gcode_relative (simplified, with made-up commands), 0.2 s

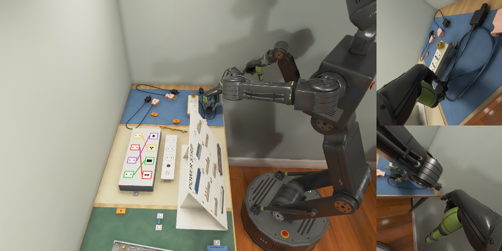R 424 -46 982, 0 0 -100, 100 0 0, 72, tips 15 -12 123, 16 105 124, 6 44 74, -10 40 67, -22 39 60. L 538 155 846, -20 38 -90, -88 -47 0, 11, tips 15 -29 124, 16 -64 125, 7 -45 63, -10 -42 56, -22 -41 51. Base. Camera -64 1061 1768, 46 -55 -70, -77 -64 1

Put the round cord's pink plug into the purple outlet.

T1 G91 G1 X-0.2 Y-0.4 Z0.0 A0.0 B0.0 C0.0 S71.8
T2 G91 G1 X2.8 Y-3.3 Z-8.6 A0.0 B0.0 C-0.8 S0.0
